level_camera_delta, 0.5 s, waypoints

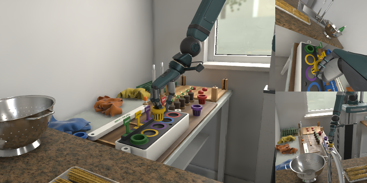R 83 268 779, 0 100 0, -97 0 -24, 6, tips 15 34 124, 21 55 125, 5 56 125. Base. Camera 427, -1 26 97, 100 4 0

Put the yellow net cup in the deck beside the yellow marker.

R464516451499494501494t501507498i500495498m500497499 B500500500
